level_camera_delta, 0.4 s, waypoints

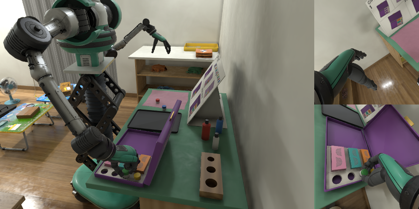R -117 521 540, 0 100 5, 81 -3 58, 15, tips 14 31 124, 24 62 125, 6 61 125, -10 43 56, -22 41 51. L 18 333 1523, 0 100 1, -97 -1 24, 96, tips 15 12 123, 21 -106 124, 4 -106 125, -13 -107 122, -28 -104 102. Base. Camera 1358, -1 45 90, 100 2 0

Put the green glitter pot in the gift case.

R500496501500500500485t504520494i497487495m500496498r500500500l500500500 L500500500 B500500500
